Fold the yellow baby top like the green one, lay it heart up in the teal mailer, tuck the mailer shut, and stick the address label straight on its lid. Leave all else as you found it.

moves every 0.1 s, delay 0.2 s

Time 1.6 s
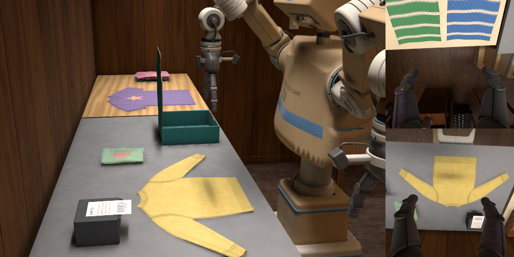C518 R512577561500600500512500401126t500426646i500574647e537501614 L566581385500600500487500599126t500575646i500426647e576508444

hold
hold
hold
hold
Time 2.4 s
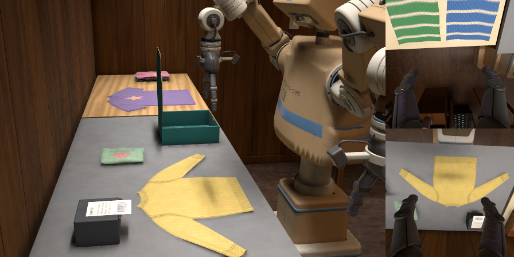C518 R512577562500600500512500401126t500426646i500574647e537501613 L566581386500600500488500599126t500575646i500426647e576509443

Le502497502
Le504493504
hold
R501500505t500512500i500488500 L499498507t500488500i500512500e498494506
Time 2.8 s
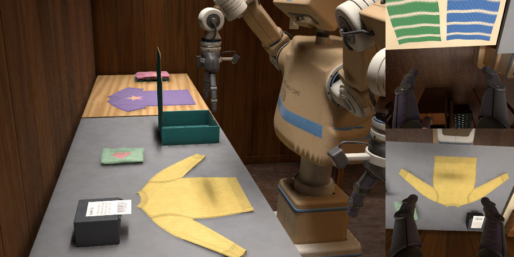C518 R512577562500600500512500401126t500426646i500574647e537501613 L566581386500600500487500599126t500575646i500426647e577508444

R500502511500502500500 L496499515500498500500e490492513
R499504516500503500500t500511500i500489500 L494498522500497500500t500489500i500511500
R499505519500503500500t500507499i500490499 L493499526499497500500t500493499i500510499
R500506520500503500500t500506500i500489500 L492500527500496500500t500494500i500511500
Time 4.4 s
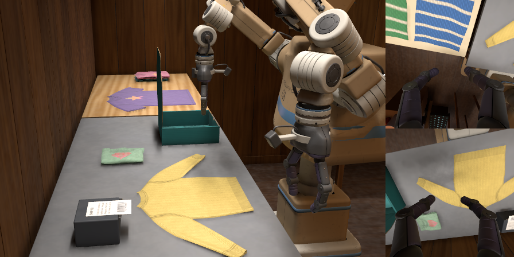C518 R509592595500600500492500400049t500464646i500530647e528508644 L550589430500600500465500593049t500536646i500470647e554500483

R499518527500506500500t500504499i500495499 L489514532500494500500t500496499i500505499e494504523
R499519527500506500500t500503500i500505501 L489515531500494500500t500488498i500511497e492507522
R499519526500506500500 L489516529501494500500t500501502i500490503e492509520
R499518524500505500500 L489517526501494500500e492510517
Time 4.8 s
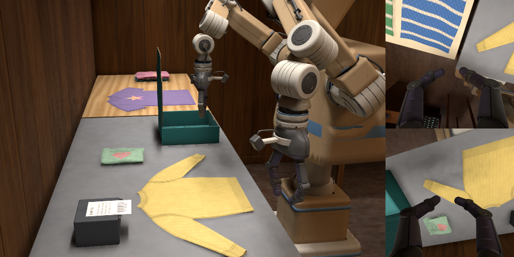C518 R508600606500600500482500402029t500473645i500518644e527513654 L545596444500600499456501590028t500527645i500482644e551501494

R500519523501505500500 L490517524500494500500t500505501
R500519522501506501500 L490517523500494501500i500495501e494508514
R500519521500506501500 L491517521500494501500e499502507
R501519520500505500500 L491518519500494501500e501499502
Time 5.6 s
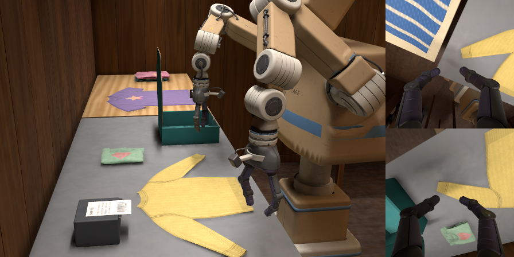C518 R507618625500600499466500406039t500471646i500528647e527525670 L536612464500600500440500580039t500528646i500473647e547505505

R501519514500506500500 L494525511500495501500e489513496
R501519513500506500500 L495526511500495500500e488515495
R501518512500506500500 L495525509500495500500e487517497
R500516510500505501500e500518508 L496523507500496501500e487519499
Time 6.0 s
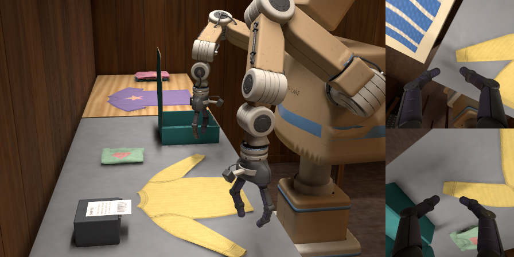C518 R507627632500600500457500410040t500471646i500528647e527531674 L532623469500600500434501575039t500528646i500473647e544509504

R501515509500504501500e500519508 L497522506500496501500e488519501
R501514508500504500500 L497520505500496500500e488521503
R501513507500504500500 L497518504500497500500e490519504
R501509505500503500500 L498513503500498501500e493515503
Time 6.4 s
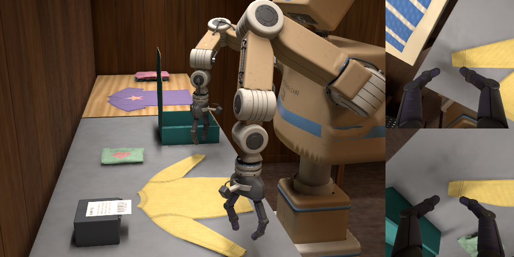C518 R507634636500600500451500413040t500471646i500528647e528538678 L530633472500600500430500571039t500528646i500473647e539517504

R501503502 L501506501e496508501
R501499500 L501500500
hold
L501499499
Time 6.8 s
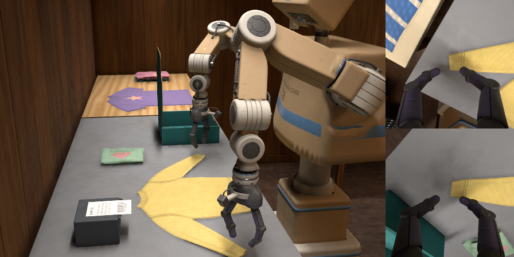C518 R507639639500600500447500415040t500471646i500528647e528541680 L529639474500600500428500569039t500528646i500473647e536523505

hold
hold
R502497498 L502498498
R502496498
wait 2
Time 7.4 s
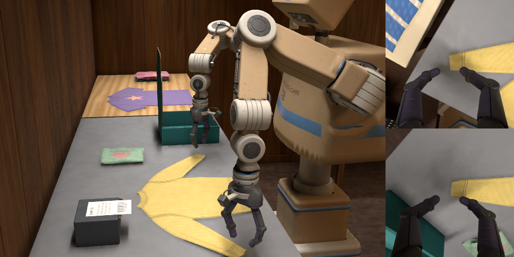C518 R507638638500600500448500415040t500471646i500528647e528541680 L529638474500600500428500569039t500528646i500473647e536522505

hold
R501502498 L501502500
R501506497e496509497 L500506502
R501508496e496513498 L499508503
R501509495e495513496 L500508503
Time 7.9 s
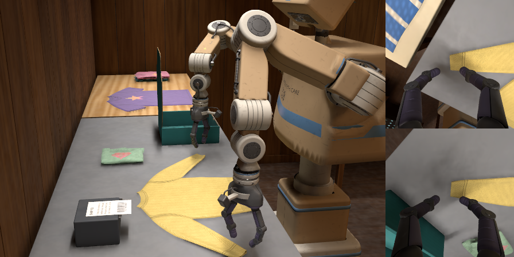C518 R507638638500600500448500415040t500471646i500528647e528541679 L529638474500600500428500569039t500528646i500473647e535523505

R501510495501500501500 L501504501e497508502
R501509495 L501501500
R501505497
hold
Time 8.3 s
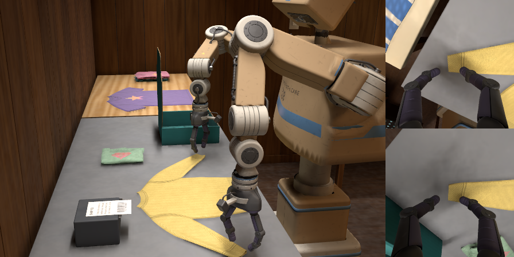C518 R507643636500600500448500415040t500471646i500528647e526546678 L529642475500600500428500569039t500528646i500473647e534526506

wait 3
R501499499
R501500499 L501500499
R501501500 L501501499
R501501500 L501502499
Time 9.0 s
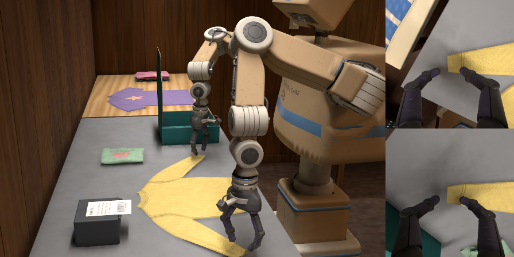C518 R507645635500600500448500415040t500471646i500528647e525547677 L529642475500600500428500569039t500528646i500473647e534526506

R501501499 L501502500
R501501499 L501501500
R501501500 L501501499
R502501500 L501501499
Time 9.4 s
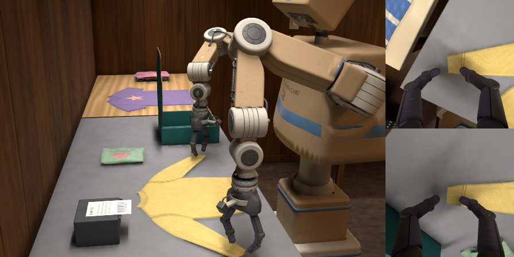C518 R507646635500600500448500415040t500471646i500528647e525547677 L529643475500600500428500569039t500528646i500473647e534527506

R502501499 L501501499
R501501499 L501502500
hold
hold
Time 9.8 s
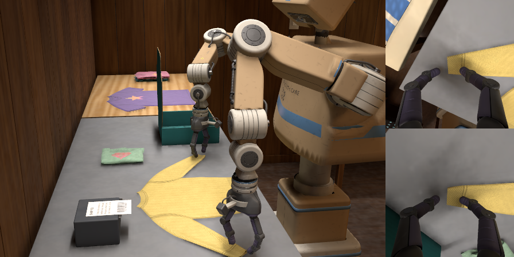C518 R507647635500600500448500415040t500471646i500528647e525548677 L529644475500600500428500569039t500528646i500473647e533528506

L502499499
hold
hold
R501499500
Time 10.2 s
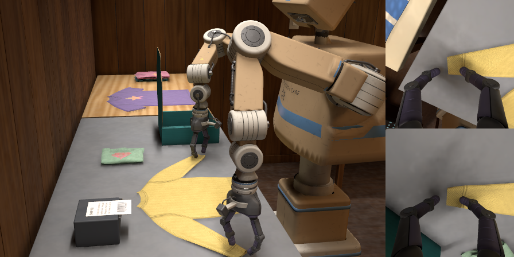C518 R507648635500600500448500415040t500471646i500528647e524548677 L529645475500600500428500569039t500528646i500473647e533528506

R501500500
R501501499
R501501499
R501501499
R502501500
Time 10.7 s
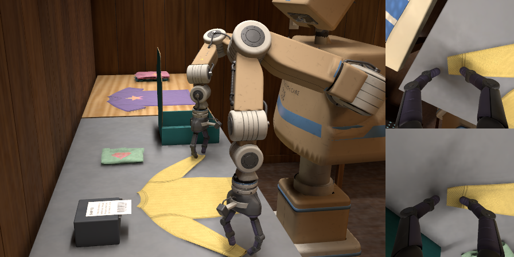C518 R507648636500600500448500415040t500471646i500528647e524549677 L529645475500600500428500569039t500528646i500473647e533528506

R502501500
hold
hold
Ri500501501
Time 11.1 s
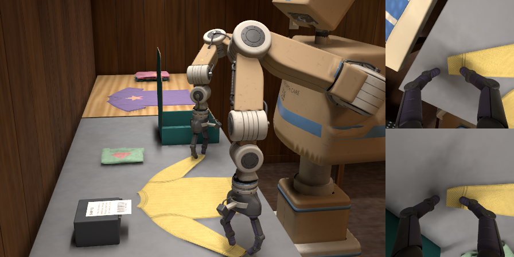C518 R507649635499600500448500415039t500471646i500527646e524549677 L529645475500600500428500569039t500528646i500473647e533528506

R502501500i500502501
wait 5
Rt500505500i500496501
hold
hold
Rt500505500i500495500
Ri500495500
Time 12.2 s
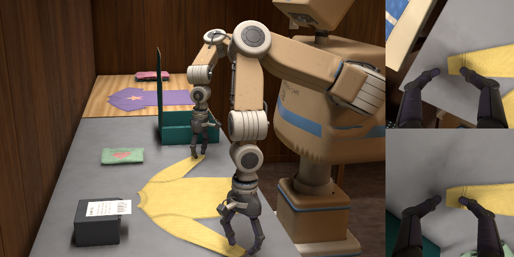C518 R507649635499600500447499415033t500476646i500526646e524549677 L529645475500600500428500569039t500528646i500473647e533528506

Rt500504500i500495500
Rt500504500i500496500
Rt500504500i500496500
Rt500504500i500496500
Rt500504500i500501500
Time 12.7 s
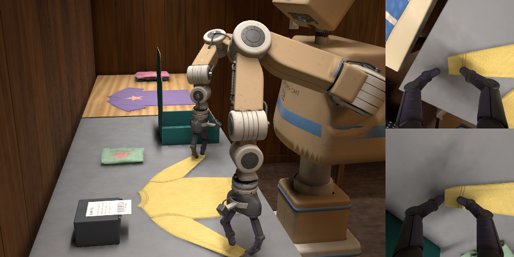C518 R507649635499600500448499415024t500481646i500522646e524549677 L529645475500600500428500569039t500528646i500473647e533528506

Rt500504500
Rt500504500i500502501
R501501500t500504500i500502501
R501502500t500504500
Rt500504500
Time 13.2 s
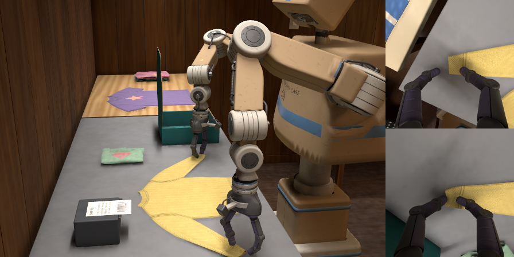C518 R507649635499600500448500415017t500488646i500521646e524549677 L529645475500600500428500569039t500528646i500473647e533528506

R501501500t500504500
Rt500504500
Rt500504500
Rt500504500
Rt500505500
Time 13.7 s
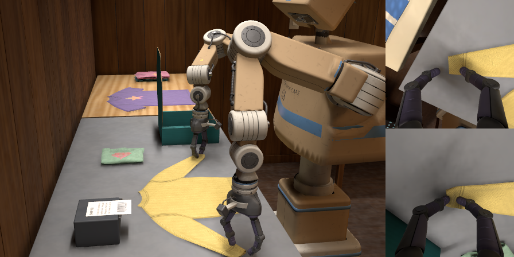C518 R507649635499600500448500415011t500493646i500521646e524549677 L529645475500600500428500569039t500528646i500473647e533528506

Rt500505500
Rt500509495i500487496
Rt500518489i500471488
Rt500523483i500461479
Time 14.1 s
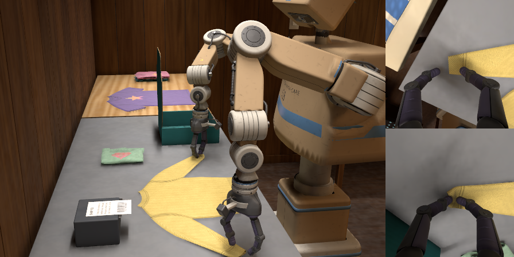C518 R507649635499600500448500415006t500499646i500521646e524549677 L529645475500600500428500569039t500528646i500473647e533528506

hold
hold
hold
R502501500
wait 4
R502502500
hold
R502501501
hold
hold
hold
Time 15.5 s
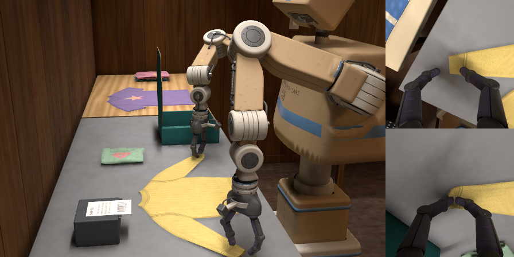C518 R507649635499600500448500415000t500501644i500517644e524549677 L529645475500600500428500569039t500528646i500473647e533528506

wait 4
R502496499
R502493499
R502490497500499499500
R502487496
R502485494501497499500
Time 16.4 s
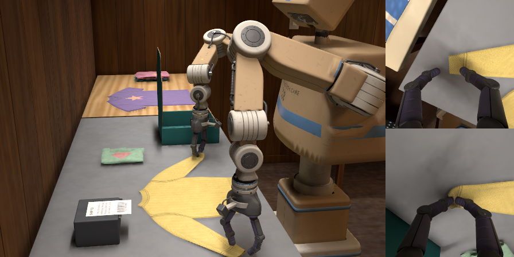C518 R507648635500600500448500415000t500501644i500517644e524549677 L529645475500600500428500569039t500528646i500473647e533528506

R502485493501495500500
R502485491500495500500
R502486491500495500500
R502487491500495500500
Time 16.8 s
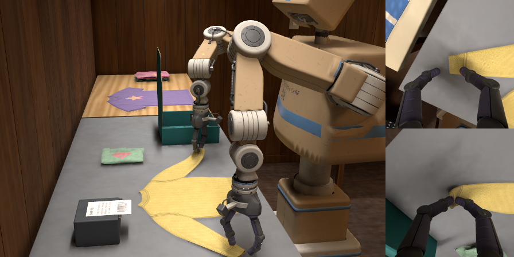C518 R507642633500600501452501412000t500501644i500517644e524545675 L529645475500600500428500569039t500528646i500473647e533528506

R502488490500495500500
R503489491500496500500
R502492493500497500500
R501495495
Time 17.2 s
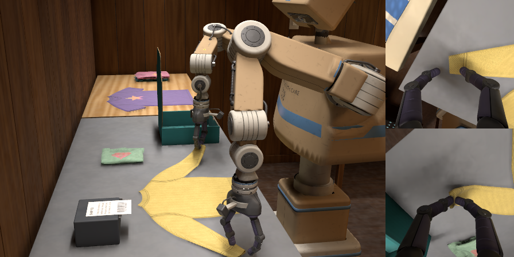C518 R508637629500600500459500409000t500501644i500517644e523542673 L529645475500600500428500569039t500528646i500473647e533528506

hold
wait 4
R502499500
hold
hold
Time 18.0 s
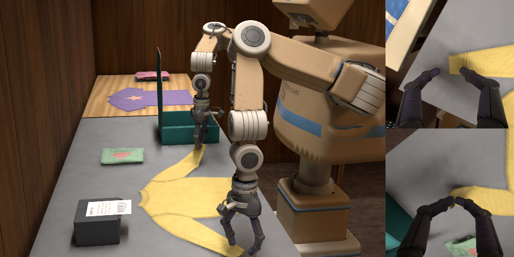C518 R508636627500600500460500408000t500501644i500517644e522541672 L529645475500600500428500569039t500528646i500473647e533528506

hold
R501493496500498500500
R502487492500496500500
R502484489500495500500
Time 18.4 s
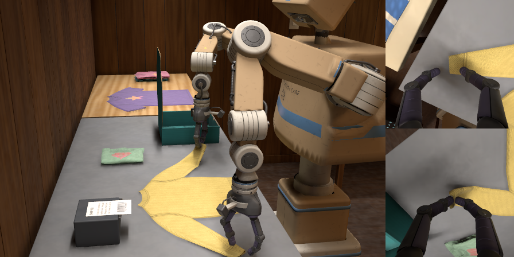C518 R508635627500600500461500408000t500501644i500517644e522541672 L529645475500600500428500569039t500528646i500473647e533528506

R502484488500495500500
R503483486500494500500
R503483485500494500500e497485486
R503483483500493500500e496487483
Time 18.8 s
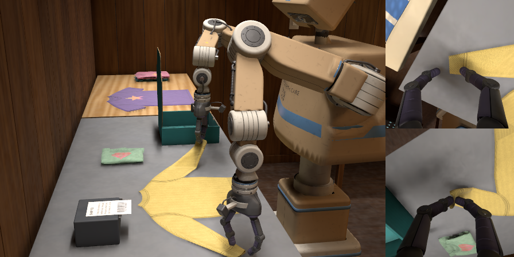C518 R509629623500600500468500405000t500501644i500517644e522538669 L529645475500600500428500569039t500528646i500473647e533528506

R504483480500492500500e496488483
R504485478500490500500
R504485477500489500500
R505485474500487500500e497483474
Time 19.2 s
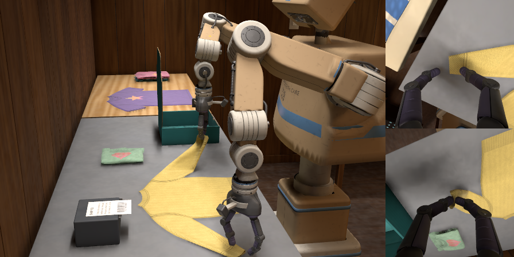C518 R510622615500600500479500402000t500501644i500517644e520532663 L529645475500600500428500569039t500528646i500473647e533528506

R505486472500486500500e498481472
R505487469500485500500e498486471
R505490469500485499500e497493471
R505494469499485500500e497496471
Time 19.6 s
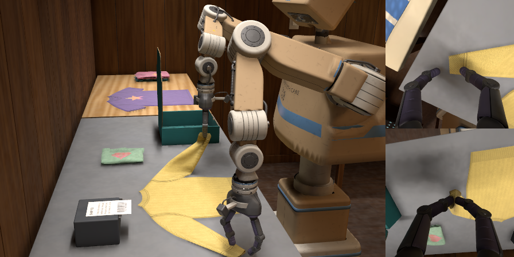C518 R511617605500600501496501400000t500501644i500517644e519525653 L529645475500600500428500569039t500528646i500473647e533528506

R505499469499485500500
R506505469500485500500
R506509469500485500500
R506511470499485500500
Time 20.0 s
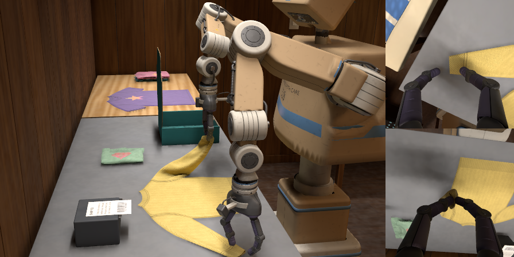C518 R513616590500600501521500402000t500501644i500517644e518523640 L529645475500600500428500569039t500528646i500473647e533528506

R505513471499486500500
R505514473500486501500
R504514474500487501500
R504514476499488500500
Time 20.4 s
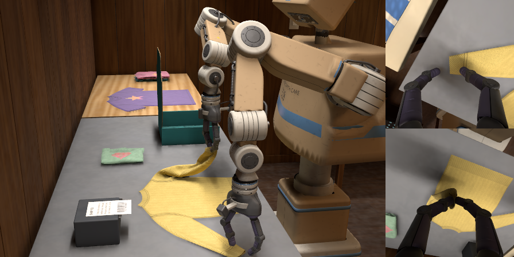C518 R514621576501600501542500409000t500501644i500517644e516526626 L529645475500600500428500569039t500528646i500473647e533528506

R504514479499490500500
R504515481499491501500
R504515482499491501500
R504515483500492500500
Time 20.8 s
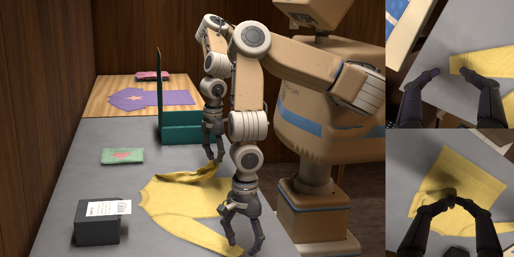C518 R516628566500600501557500418000t500501644i500517644e517531615 L529645475500600500428500569039t500528646i500473647e533528506

R503516485500492500500
R503515487499493500500
R502514488499494501500
R502512490500494501500
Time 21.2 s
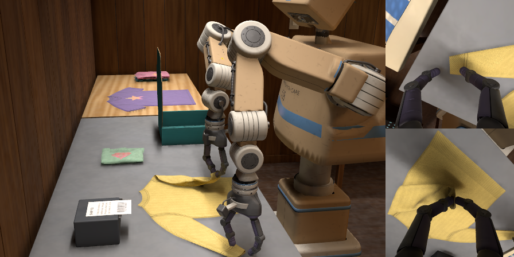C518 R517635559501600501567500425000t500501644i500517644e518537606 L529645475500600500428500569039t500528646i500473647e533528506

R503510492500495500500
R502506496
R501501500499499501500
hold
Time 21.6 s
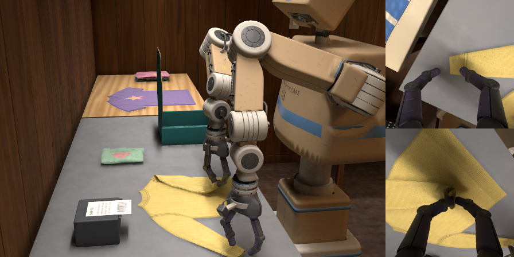C518 R517641554501600501572500431000t500501644i500517644e520541600 L529645474500600500428500569039t500528646i500473647e533528506

R501499501500500500500
hold
hold
hold
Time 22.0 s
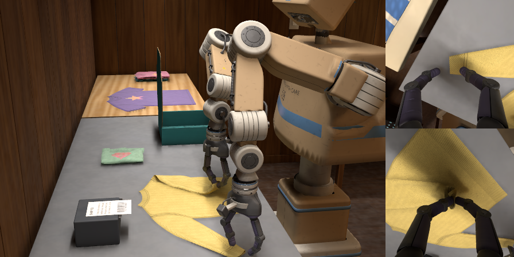C518 R517641554500600500572500431000t500501644i500517644e520542600 L529645475500600500428500569039t500528646i500473647e533528506

hold
R501498502
R501498503
hold
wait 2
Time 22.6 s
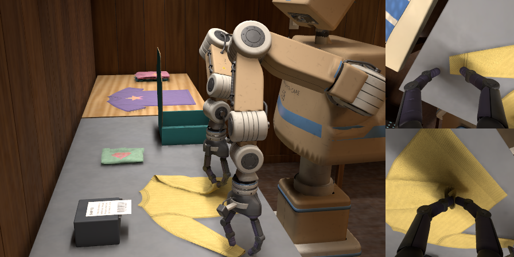C518 R517641554500600501572500431000t500501644i500517644e520541600 L529645475500600500428500569039t500528646i500473647e533528506

hold
Re496509504
Re495514505
R501500501t500516489i500470485
R502500500t500496498i500488496e499509500
R503499499t500476502i500506502
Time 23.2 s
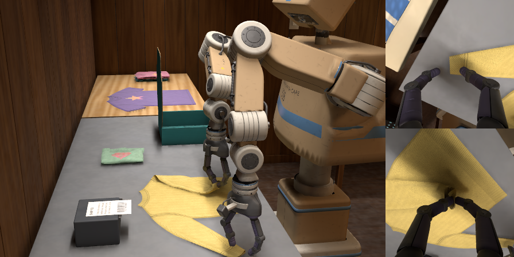C518 R517641554500600500572500431000t500501644i500517644e519544602 L529645475500600500428500569039t500528646i500473647e533528506

R503500499t500474502i500513502
R504500499t500474502i500517503
R504500498t500488500i500510501
R504501498t500497500
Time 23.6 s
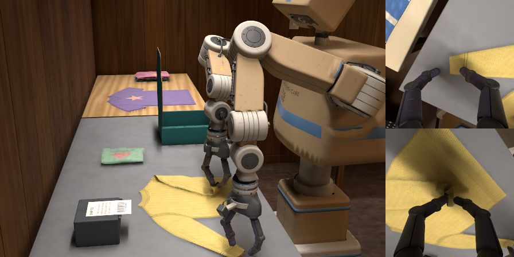C518 R518641554500600501572500431020t500482645i500518645e519547601 L529645475500600500428500569039t500528646i500473647e533528506

R504501498
R504500498499500500500
R504500498
R504500498i500499500
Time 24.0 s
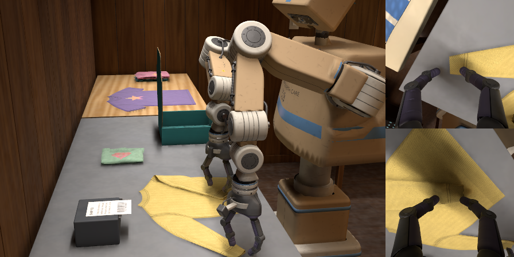C518 R519642552500600501572500431041t500471646i500528646e519547600 L529645475500600500428500569039t500528646i500473647e533528506

R504500498
R503500499
R503500500
R502500500
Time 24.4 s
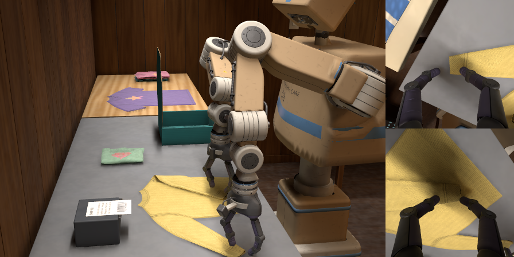C518 R521643551500600500572500431040t500472646i500528646e520548599 L529645475500600500428500569039t500528646i500473647e533528506

hold
hold
R500489505500502500500 L501494500
R498480509500505500500 L501489500
